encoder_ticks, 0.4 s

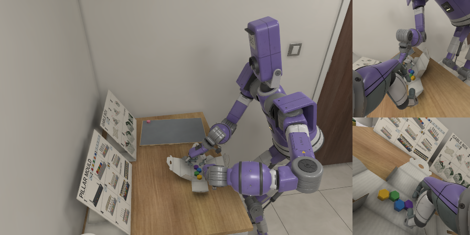R joints 55 -1 -52 107 -14 -103 55, 462 61 14, 0 0 -100, 99 -14 0, 19, tips 17 23 106, 17 70 107, 7 43 74, -10 40 66. L joints 105 76 -83 97 130 -71 -82, 435 280 117, -1 -14 -99, 4 99 -14, 10, tips 18 -29 106, 18 -65 108, 6 -43 74, -10 -40 66. Torso joints 377. Base. Camera 669 1012 948, -10 -84 -54, -99 13 -3
2670,2034,1457,3261,1892,876,2676,19,17,23,106,17,70,107,7,43,74,-10,40,66,3241,2907,1105,3149,3531,1237,1121,10,18,-29,106,18,-65,108,6,-43,74,-10,-40,66,377,0,0,2048

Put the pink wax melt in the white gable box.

2757,2071,1504,3322,1973,775,2633,19,16,23,106,17,70,107,7,43,74,-10,40,66,3241,2907,1105,3149,3531,1237,1121,11,18,-29,106,18,-65,108,6,-43,74,-10,-40,66,377,0,0,2048
